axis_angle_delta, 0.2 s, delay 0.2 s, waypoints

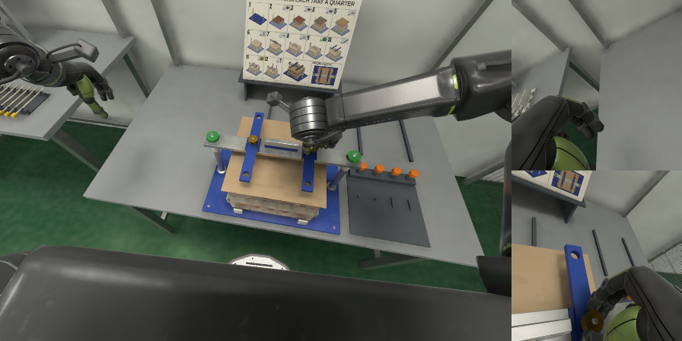R 452 -113 952, 1 1 -100, 76 -65 0, 18, tips 14 31 124, 24 64 125, 5 64 124, -9 40 62, -21 39 56. L 456 438 1054, 0 0 -100, -94 -34 0, 51, tips 15 -14 124, 24 -80 125, 6 -80 125, -10 -40 66, -21 -39 60. Base. Camera 89 10 1412, 50 5 -86, 10 -99 0

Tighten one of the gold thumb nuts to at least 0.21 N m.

right position: 0.1 -0.1 0.1; rotation: 0.00 0.00 -1.00 50.7; gripper: 0.4; thumb: 0.5 2.2 -0.8; index: -0.2 -1.1 -0.4; middle: 0.1 -0.9 -0.3; ring: -0.1 0.0 -0.4; little: 0.0 0.1 -0.4
left position: 0.0 -0.1 0.1; gripper: 5.2; thumb: 0.0 0.0 0.0; ring: 0.0 0.0 0.0; little: 0.0 0.0 -0.1
base: 0.0 0.1 0.0
